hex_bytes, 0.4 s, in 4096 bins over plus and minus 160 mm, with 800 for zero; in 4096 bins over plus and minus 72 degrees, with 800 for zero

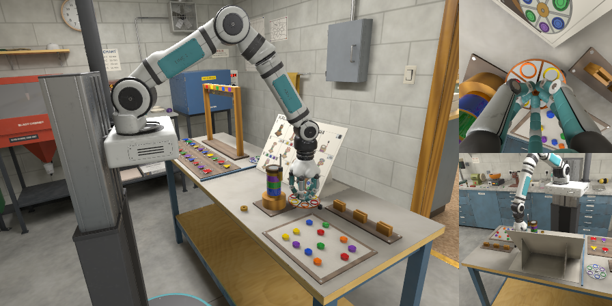R 245 489 905, 0 100 0, 16 0 -99, 11, tips 0 -14 147, 13 -5 147, 8 11 147, -8 11 147, -13 -4 147. Base. Camera 535, -2 32 95, 100 6 0

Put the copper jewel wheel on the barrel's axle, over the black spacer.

8178137C88007FF9DCFFF800800800800800800800800800800800800800800800800800800
